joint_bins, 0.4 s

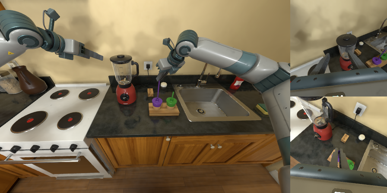R joints 98 35 -76 109 76 -82 48, 677 -85 283, 51 26 -82, 45 -89 0, 6. L joints 99 61 -66 119 -111 70 -137, 679 275 410, 82 -27 -50, -31 -95 0, 76. Torso joints 735. Base. Head 0 38. Camera 142 1 563, 79 0 -62, 0 -100 0

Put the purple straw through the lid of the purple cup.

124 129 126 131 123 131 130 9 128 128 128 128 128 128 128 151 128 128 128 128 128 128
